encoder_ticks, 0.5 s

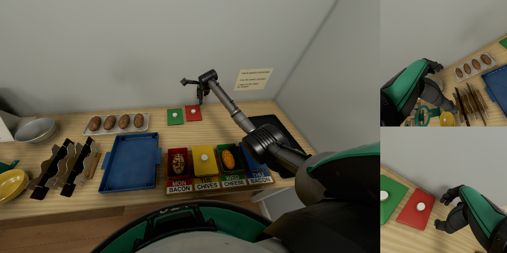R joints 43 12 -24 66 8 -70 28, 648 -198 132, -1 -1 -100, 98 -19 -1, 46, tips 15 16 124, 24 77 126, 7 77 126, -10 40 66, -22 39 60. L joints 64 73 -23 103 76 -98 20, 446 400 484, -1 0 -100, -100 0 1, 96, tips 15 12 123, 21 -106 124, 4 -106 125, -13 -107 122, -28 -104 102. Torso joints 405. Base. Head -12 50. Camera 80 -16 609, 62 -13 -77, -21 -98 0
2538,2186,1775,2796,2137,1255,2371,46,15,16,124,24,77,126,7,77,126,-10,40,66,-22,39,60,2772,2877,1790,3223,2915,930,2271,96,15,12,123,21,-106,124,4,-106,125,-13,-107,122,-28,-104,102,405,0,0,2048,1912,2617

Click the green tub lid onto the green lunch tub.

2551,2189,1761,2769,2146,1278,2375,46,15,15,124,24,77,126,7,77,126,-10,40,66,-21,39,60,2774,2875,1790,3222,2915,928,2270,96,15,12,123,21,-106,124,4,-106,125,-13,-107,122,-28,-104,102,404,0,0,2048,1912,2617
